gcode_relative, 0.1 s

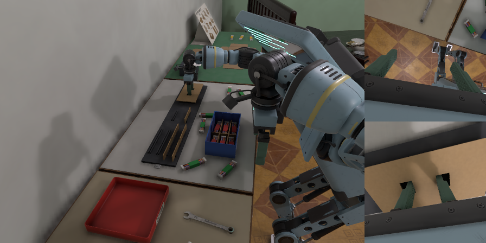R 627 -475 33, -1 -1 -100, -8 -100 1, 43. L 314 357 330, 0 0 -100, 0 -100 0, 110. Base. Camera 392 938 781, 17 -82 -55, -98 -18 -4

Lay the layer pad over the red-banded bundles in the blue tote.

T1 G91 G1 X0.0 Y0.0 Z7.0 A0.0 B0.0 C0.0 S33.5
